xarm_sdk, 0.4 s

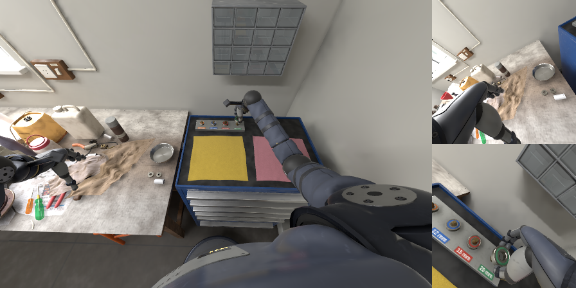R 656 -353 1021, 0 1 -100, 96 -27 0, 40, tips 15 17 124, 24 72 125, 6 73 125, -10 43 56, -22 42 51. L 503 336 1125, 0 0 -100, -100 0 0, 96, tips 15 12 123, 21 -106 124, 4 -106 125, -13 -107 122, -28 -104 102. Base. Head -20 52. Camera 121 -26 1577, 58 -21 -79, -34 -94 0
right.set_servo_cartesian([656.4, -353.1, 1021.4, -179.9, -0.3, 74.1])
right.set_gripper_position(354)
right.move_thumb(14.9, 17.4, 124.4)
right.move_index(23.8, 71.7, 125.4)
right.move_middle(6.4, 73.0, 125.1)
right.move_ring(-10.1, 43.4, 55.7)
right.move_little(-21.9, 41.7, 50.7)
left.set_servo_cartesian([503.3, 335.7, 1125.4, 180.0, 0.0, -90.0])
left.set_gripper_position(850)
left.move_thumb(15.0, 12.0, 123.1)
left.move_index(21.1, -105.7, 124.2)
left.move_middle(3.9, -106.2, 125.3)
left.move_ring(-12.6, -106.9, 121.5)
left.move_little(-28.2, -104.4, 102.2)
base.move(0.0, 0.0, 0.0)
head.move(-20.0, 51.9)

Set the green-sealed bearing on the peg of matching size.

right.set_servo_cartesian([657.2, -350.7, 995.0, -180.0, -0.3, 74.1])
right.set_gripper_position(225)
right.move_thumb(15.8, 30.1, 122.5)
right.move_index(22.8, 66.7, 124.5)
right.move_middle(6.2, 68.1, 124.1)
right.move_ring(-10.4, 43.0, 55.8)
right.move_little(-21.2, 40.9, 51.3)
left.set_servo_cartesian([503.1, 335.9, 1125.5, 180.0, 0.0, -90.0])
